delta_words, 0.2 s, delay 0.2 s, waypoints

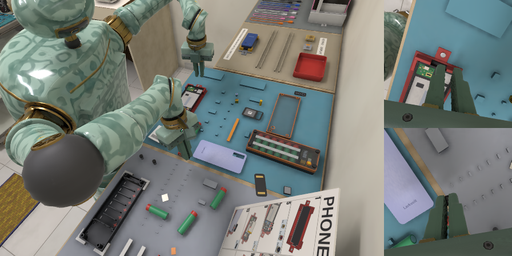R -63 547 350, 14 97 -21, -71 -5 -70, 5. L -17 538 717, 1 100 -1, 97 -1 -26, 10. Base. Camera 610, -7 77 63, 100 9 0

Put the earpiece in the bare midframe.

R left 26 down 1 away 109 tipaway 3 ccw 9 tipleft 7 close 5 L right 10 away 57 tipaway 1 cw 15 B500500500
